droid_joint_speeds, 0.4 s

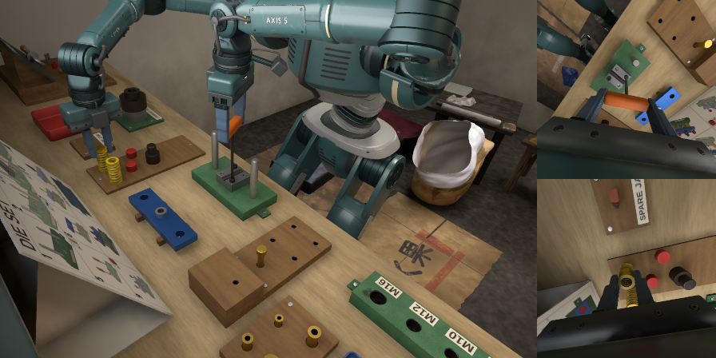R joints 98 36 -111 76 -79 76 -53, 553 -232 63, 0 0 -100, -100 -1 0, 26. L joints 119 19 -106 106 115 -78 20, 377 22 184, 0 0 -100, 88 48 0, 69. Torso joints 351. Base. Camera 796 547 573, -57 -55 -61, -74 67 7

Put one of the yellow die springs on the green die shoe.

[0.01, 0.00, 0.00, 0.00, 0.00, 0.01, 0.00, 1.00, -0.20, 0.04, 0.24, 0.02, -0.16, -0.19, -2.05, 0.46, -0.005, 0.000, 0.000, 0.000]
